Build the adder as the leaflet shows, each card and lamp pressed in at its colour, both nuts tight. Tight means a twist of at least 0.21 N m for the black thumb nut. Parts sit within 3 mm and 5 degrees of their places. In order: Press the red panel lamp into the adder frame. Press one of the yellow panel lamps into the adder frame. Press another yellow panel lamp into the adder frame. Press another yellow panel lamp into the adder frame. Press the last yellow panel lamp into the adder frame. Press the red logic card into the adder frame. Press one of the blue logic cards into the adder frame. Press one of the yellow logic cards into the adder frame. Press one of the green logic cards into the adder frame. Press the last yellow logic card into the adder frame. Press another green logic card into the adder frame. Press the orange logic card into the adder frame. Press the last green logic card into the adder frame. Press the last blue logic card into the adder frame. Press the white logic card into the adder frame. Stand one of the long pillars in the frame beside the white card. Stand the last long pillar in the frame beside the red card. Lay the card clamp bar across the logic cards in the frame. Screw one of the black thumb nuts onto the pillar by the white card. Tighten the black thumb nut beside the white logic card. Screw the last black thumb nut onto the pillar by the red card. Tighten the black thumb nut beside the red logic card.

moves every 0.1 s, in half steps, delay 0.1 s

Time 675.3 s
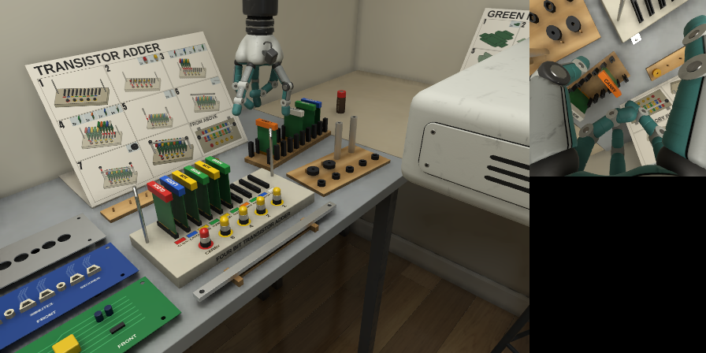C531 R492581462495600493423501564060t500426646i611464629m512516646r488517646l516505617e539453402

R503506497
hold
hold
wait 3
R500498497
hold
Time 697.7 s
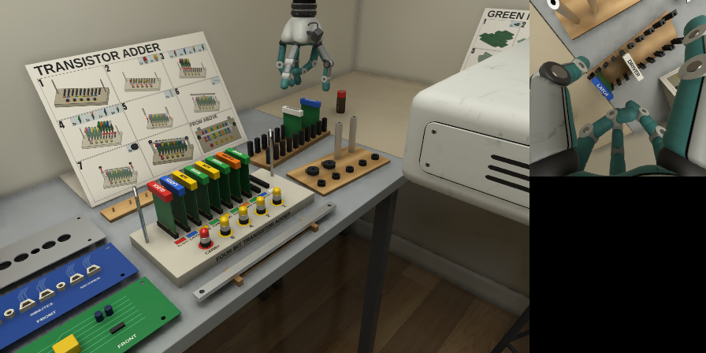C531 R519577493495600493424501565061t500426647i611464629m512517647r488516646l516505617e553463415

R510538513
R500522500
R500506497502500501500
hold
hold
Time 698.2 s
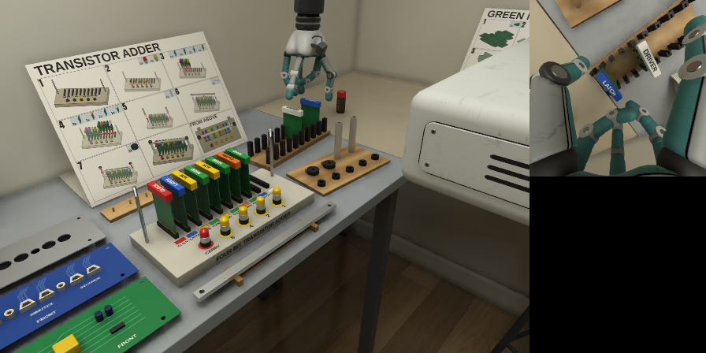C531 R520582495495600493423500564061t500426647i611464629m512517647r488516646l516505617e554468417

hold
hold
hold
R500498497
R498498496
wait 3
R501510498500502500500
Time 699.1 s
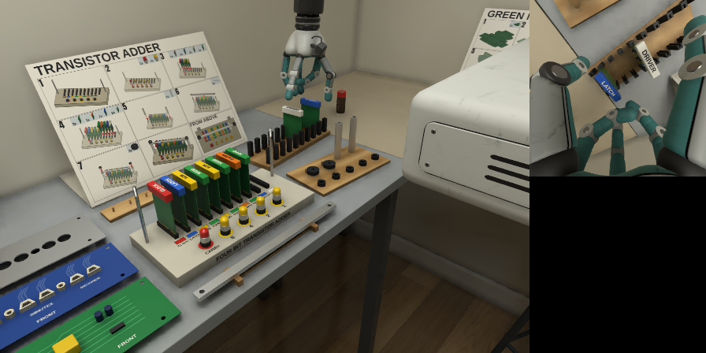C531 R519582495495600493423500564061t500426647i611464629m512517647r488516646l516505617e553467417

R500522500
R500526500500504500500
R500518500
R501510498
hold
